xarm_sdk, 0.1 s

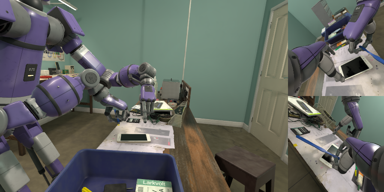R 403 45 82, 1 12 -99, 92 39 5, 0, tips 18 37 106, 19 59 107, 6 45 62, -10 43 56. L 503 89 110, -4 -3 -100, -30 95 -2, 61, tips 15 5 124, 15 -99 125, 6 -44 74, -10 -40 66. Base. Camera 598 -549 329, -15 97 -20, 99 16 5
right.set_servo_cartesian([402.6, 44.7, 82.2, 176.9, -6.0, 113.5])
right.set_gripper_position(1)
right.move_thumb(17.9, 36.9, 105.8)
right.move_index(19.1, 58.9, 107.3)
right.move_middle(6.4, 45.3, 62.4)
right.move_ring(-9.9, 43.5, 55.7)
left.set_servo_cartesian([503.1, 89.0, 109.8, -178.9, -2.6, -162.7])
left.set_gripper_position(541)
left.move_thumb(14.5, 5.0, 124.2)
left.move_index(14.9, -98.6, 125.2)
left.move_middle(6.2, -43.6, 74.3)
left.move_ring(-9.9, -40.2, 65.8)
base.move(0.0, 0.0, 0.0)

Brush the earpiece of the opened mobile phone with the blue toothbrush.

right.set_servo_cartesian([402.0, 60.1, 55.1, 179.4, -1.0, 112.9])
right.set_gripper_position(3)
right.move_thumb(17.9, 43.0, 102.9)
right.move_index(20.2, 51.4, 102.7)
right.move_middle(6.4, 45.3, 62.3)
left.set_servo_cartesian([503.8, 89.3, 66.8, -179.2, 0.0, -165.2])
left.set_gripper_position(537)
left.move_thumb(15.3, 4.4, 124.2)
left.move_index(15.0, -98.6, 125.3)
left.move_middle(6.3, -44.0, 74.0)
left.move_ring(-9.9, -40.2, 65.9)
base.move(0.0, 0.2, 0.0)
